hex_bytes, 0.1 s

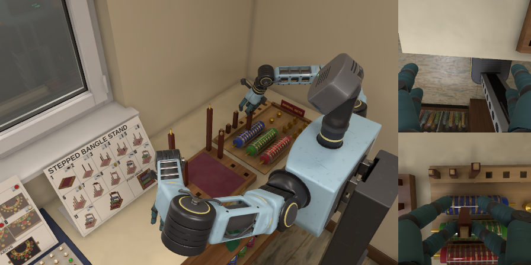R 219 975 1253, -22 95 22, 70 -1 72, 30, tips 19 -23 131, 19 23 131, -19 14 129, -19 -15 129. L -84 918 663, 0 100 0, 65 0 76, 112, tips 19 66 131, 19 -66 131, -19 -66 131, -19 66 131. Base. Camera 1174, 0 66 75, 100 0 0

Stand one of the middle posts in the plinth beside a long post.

7566FC7CB800800800BB9800800800800800800800800800800800800800800800800800800000800800800800800800800800800800800800800800800
